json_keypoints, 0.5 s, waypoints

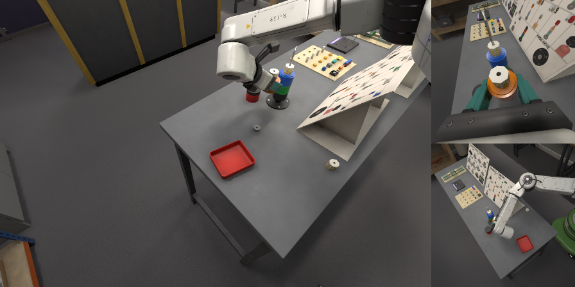R 835 -321 142, 0 -80 -60, -100 0 0, 55. Base. Head -36 54. Camera 502 152 545, 48 -34 -81, -59 -81 0
{"arm": {"points": [835.4, -224.8, 214.1, 872.4, -321.0, 142.3, 797.7, -320.9, 142.5]}, "base": [0.0, 0.0, 0.000], "head": [-0.627, 0.943]}

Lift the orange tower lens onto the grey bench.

{"arm": {"points": [833.6, -213.8, 132.3, 866.9, -309.9, 60.4, 800.2, -309.9, 60.5]}, "base": [0.1, 0.2, 0.000], "head": [-0.626, 0.943]}
